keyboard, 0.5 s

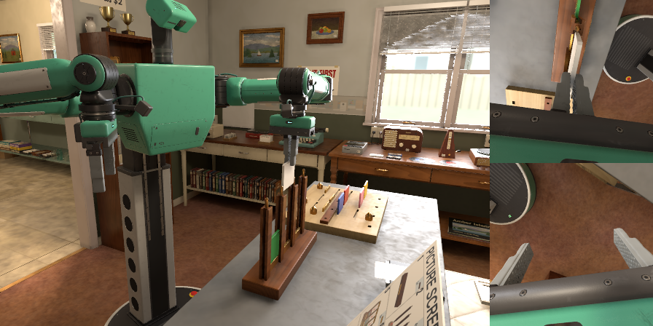R -289 208 671, 0 100 0, 20 0 -98, 110. L 125 222 886, -1 100 0, -89 0 46, 5. Base. Camera 527, 0 25 97, 100 -1 0

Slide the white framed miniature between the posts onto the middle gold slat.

L> f41 x5
